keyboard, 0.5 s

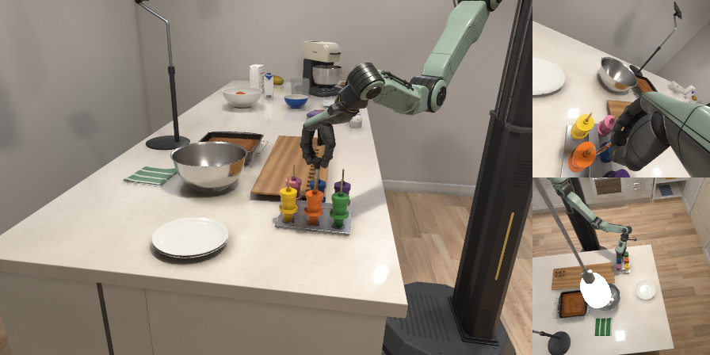R 144 397 1097, -1 100 0, -63 0 77, 25, tips 18 32 149, 31 76 150, 8 76 149, -14 52 68. Base. Camera 588, 0 38 92, 100 0 0

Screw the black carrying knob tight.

> q6 z8 thumb -1 -8 1 index 0 7 0 middle 0 7 1 ring 0 -1 1
